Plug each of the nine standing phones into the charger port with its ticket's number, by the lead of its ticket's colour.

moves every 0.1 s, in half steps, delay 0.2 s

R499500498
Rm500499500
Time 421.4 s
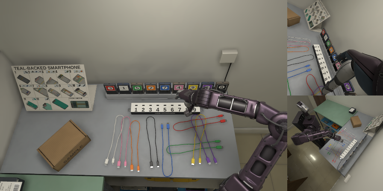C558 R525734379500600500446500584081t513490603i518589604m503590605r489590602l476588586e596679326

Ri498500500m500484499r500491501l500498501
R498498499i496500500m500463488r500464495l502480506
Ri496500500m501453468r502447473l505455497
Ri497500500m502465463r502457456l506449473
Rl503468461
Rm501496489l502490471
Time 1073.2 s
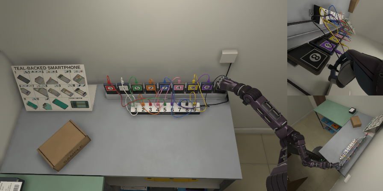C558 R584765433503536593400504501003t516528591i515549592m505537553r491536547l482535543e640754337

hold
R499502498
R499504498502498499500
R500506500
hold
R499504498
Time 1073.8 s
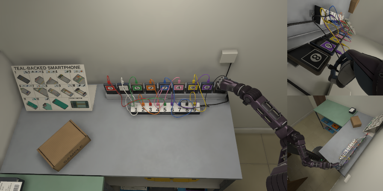C558 R584766433502536593400504501003t516528591i515549592m505537553r491536547l482535543e641754337

hold
hold
R498500499t500507497i501494497
Rt500508496i501493496
Rt501515492i503486492m500500501r500500501l500500501
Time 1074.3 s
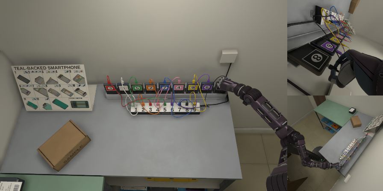C558 R585766433502536593400504500003t516528591i515549592m505537553r491536547l482535543e641754337

Rt503524484i505478483
R499502498501500502500t505531475i508473474
R501504498499500504500t505531474i508473473
R501506498500502508500t505531473i508472472m500500499r500500499l500500499
R502508499501502510500
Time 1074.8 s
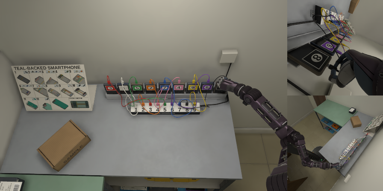C558 R585766433502536593400503500002t516529591i515549592m505537554r491536548l481535544e641754337

R500510500500500508500t505529474i509470471
R499512498
R498512499499500502500
hold
hold
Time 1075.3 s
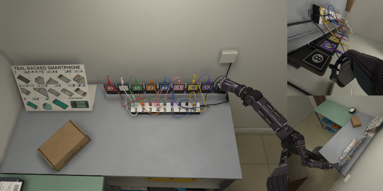C558 R585767433500536593400497501000t515532590i515552592m505537553r492536547l481535543e641754336

hold
R499508498501500502500t506527475i509468469r500501500
R500512500499500504500
R502512499499500504500
hold
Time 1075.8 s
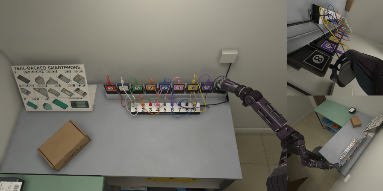C558 R585768433499536593400496501000t514532590i515553592m505537553r492536547l481535543e641755335

Rt507524478i509468470
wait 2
R497502497
R498498499
R499496498
hold
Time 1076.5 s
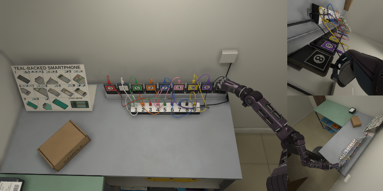C558 R586768433499536593400494501000t514534589i515553591m505537553r492536547l481535543e641755335

hold
Rt506522483i508469475m500501499r500500499
Rt505518487i507472480m500501498r500501498l500501499
Rt504514491i506475484
R497500497t503510495i504482491
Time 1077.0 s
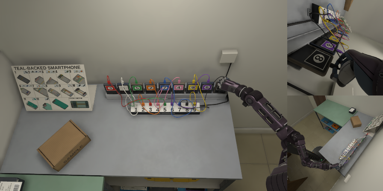C558 R586768434499536593400494501000t515534589i515553591m505538553r492536547l481535543e642754335

R495500497t501504498i501494497m500500501r500500501l500499500
R493502498t500501499i500503500l500499501
Rt500499499i500505499
Rt500497499i499506499
R498500499t500490500i499508499m500499504r500498503l500500502
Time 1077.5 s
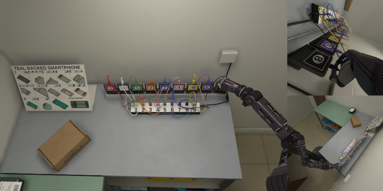C558 R586768433499536593400494501002t515531590i515551592m505538552r492537546l481535542e641754335

Rt499491501i499504500m500498506r500496504l501499503
Rt499494501i500500501m500499505r500499503l501498505
Rm500500505r500498503l501499503
Ri500498500m500500505r500500505l501498503
R498494488t500497500i500502499l501499502
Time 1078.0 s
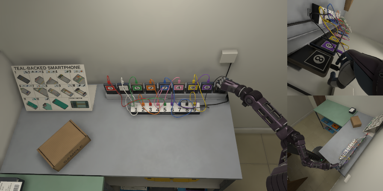C558 R585768434499536593400494501014t514521590i514559591m505537557r492534550l481534546e641754335

R498490473l500500501
R499484448500498500500i500503500l500500501
R497480423500494500500l500500501
R497482401500490500500e536526439
R496486386500486500500e542518431
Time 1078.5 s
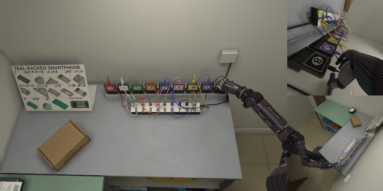C558 R585767429498536593400494501017t514519590i514560591m505537562r492534555l482533549e643756332

R496486384500478500500e543510430
R496482386500470500500e538506432
R496474392500464500500e532504440
R496470397500460500500e523504447
R493466404500460500500e523498458
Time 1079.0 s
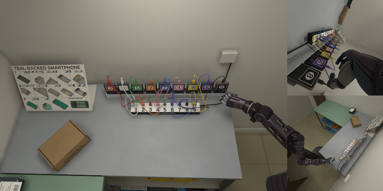C558 R585763404485536592401494487018t514518590i514561591m505537562r492534555l482532550e652761316

R495466408500460500500e512506463
R495472422500466500500e504508472
R497480442500474500500e500506481
R496488466500484500500
R497494484500492500500
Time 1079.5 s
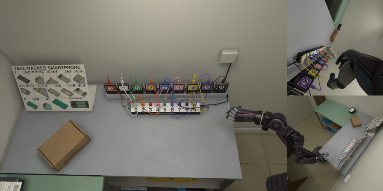C558 R583756381458536583410494457018t514518590i514561591m505537562r492534555l482532550e657762305

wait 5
R499498498
hold
hold
hold
R484506501500502500500t500505500i500495500
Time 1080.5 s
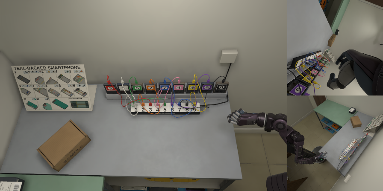C558 R583754377452536580413494451018t514518590i514561591m505537562r492534555l482532550e657762303

R465512502500506500500
R437524507498512499500i500495500
R415532509498516499500i500497500
R399536512496518499500e429550541
R391538513496520499500t500498500e402566536
R389540513496520499500t501506498i502491497m500500499r500500499l500501500e385570527
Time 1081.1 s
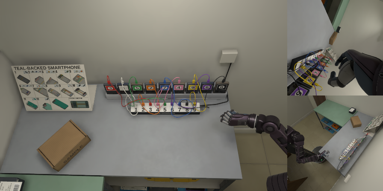C558 R573758379458537583410494457010t514523590i514555592m505537562r492534555l482532550e652765308

R389540513496522499500t500502500i500499500m499500500r500500501e374566518
R390540515496522499500t501509497i501492496m500500499r500500499e366558508
R390540515495522497500t500499501i499504501m500500501r500500501e361548499
R387542514495520497500e361538490
R387544514495520497500m500500501e361528484
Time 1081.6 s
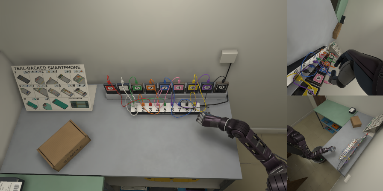C558 R547768383473541587404493473004t515527589i515550590m505537562r492534555l482533550e625781314

R390544515496520499500t500498501
R395542518496520499500
R416546538495522497500
R444548563495520497500
R473548584498516499500
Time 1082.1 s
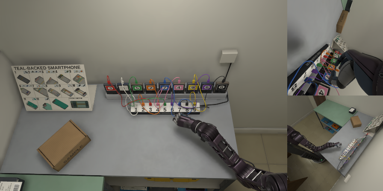C558 R524778387487544589401493489007t515526590i515554591m505537563r492534556l482533550e593786310

R493544588498512499500
R503534572
R505522549
R503512522
R502504508
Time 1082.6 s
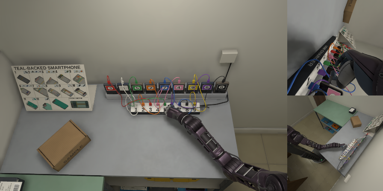C558 R514789406500546589400495503007t515525591i515554591m505537563r492534556l482533550e580781318

hold
hold
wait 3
R501498498
Re494500494
hold
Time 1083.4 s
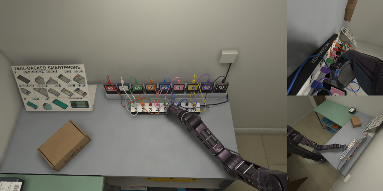C558 R515791409500547589400495503007t515525591i515554591m505537563r492534556l482533550e581780321

hold
R501500498
hold
R502502501
R502506508
R503508516
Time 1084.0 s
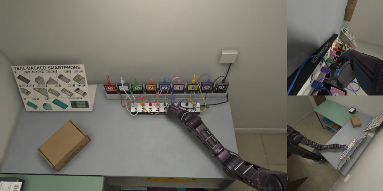C558 R515791409500547589400495503007t515525591i515554591m505537563r492534556l482533550e580780320

R502508520
R501504523
R500502521
R499498517
R500498513
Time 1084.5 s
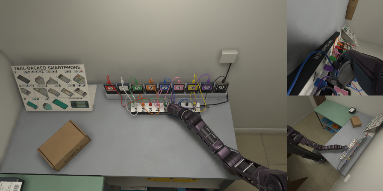C558 R515793414500547589400495503007t515525591i515554591m505537563r492534556l482533550e580778323

R499496509
hold
hold
hold
R501500498t500506500i501496501
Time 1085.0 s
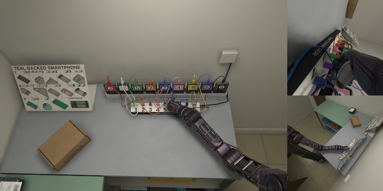C558 R515793416500547588400495503007t515525591i515554591m505537563r492534556l482533550e580776326

R499502498
Ri500495500
Rt500499500i500495500
Rt500497500i500495500
Rt500501498i500497498
R504500499t501508496i502493495m500500498r500500498l501500499
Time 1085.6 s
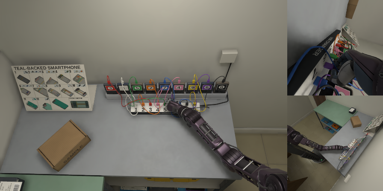C558 R515793416500547588400495503001t514529591i515548592m505537562r492534556l482533550e580776326

R508502498t501511495i502492494m500500497l501500498
R506506498i502491495r500500497
R504510499t501511494i501490495m500500497l500500498
R501514498t501511494i500490495m500500497r500500498l500500498
R501518498t501511494i500489494r500500498
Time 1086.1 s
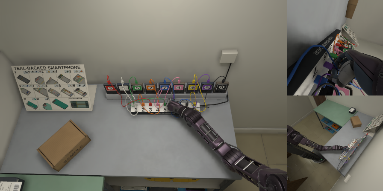C558 R516793417500546589400495503000t515532589i518545590m505537560r492534553l483533548e580776326

R504520499m500500497r500500498l500500498
Rr500500498
Rm500500498r500500498l500501498
Rm500500498r500500498
Rt503511494r500501498l500501498
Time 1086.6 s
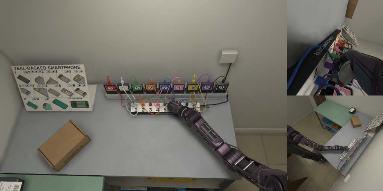C558 R516793417500546589400494503000t514533589i516545590m505537555r492534550l482533545e580776327

hold
Rm500501499l500501499
R501512498
R501502498r499501499
R503496497
hold
R503496497
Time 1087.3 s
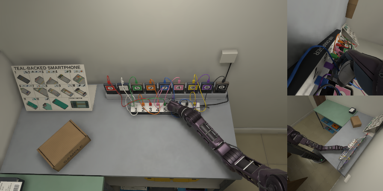C558 R516793417500547588400495503000t514533589i516545590m505538553r492535548l482535543e580776327

hold
hold
hold
R501502498
R500506500
R500508500500496500500
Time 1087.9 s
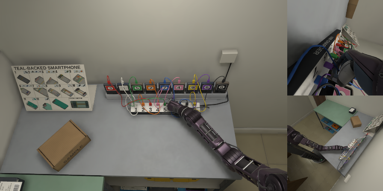C558 R516793417500547588400495503000t514533589i516545590m505538553r491535547l482535543e580776327

R500512500500494500500
R501516502498498501500
R500518500498504499500
R502518499
hold
